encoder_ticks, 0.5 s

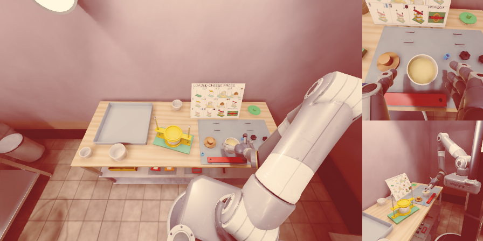R joints 19 48 -1 141 -18 -54 97, 497 -41 124, 59 20 -78, 31 -95 0, 126, tips 0 -76 176, 30 74 178, 0 73 178, -30 74 178. Torso joints 942. Base. Head 19 55. Camera 8 180 980, 54 19 -82, 33 -94 0
2260,2598,2041,3654,1848,1430,3152,126,0,-76,176,30,74,178,0,73,178,-30,74,178,942,0,0,2048,2269,2678

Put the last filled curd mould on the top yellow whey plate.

2249,2672,2053,3599,1886,1415,3136,115,0,-70,176,30,69,178,0,68,178,-30,70,178,942,0,0,2048,2269,2678
